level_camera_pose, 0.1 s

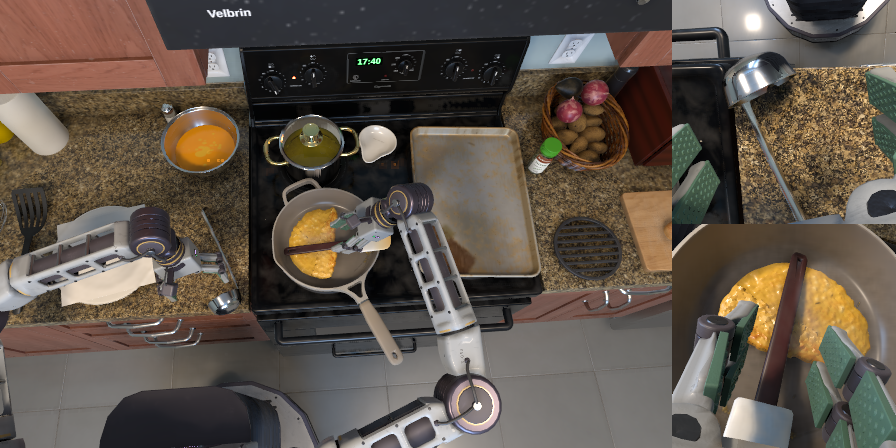R 36 1053 405, -57 82 -3, -6 -1 100, 50. L -296 1049 287, 17 97 -16, -94 11 -32, 112. Camera 1179, 2 92 38, 100 -2 0
R509763351443582497494499600050 L426762322517597484406511468112

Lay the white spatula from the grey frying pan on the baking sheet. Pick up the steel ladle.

R507771351443582497494499600050 L427766319531595490410525463112
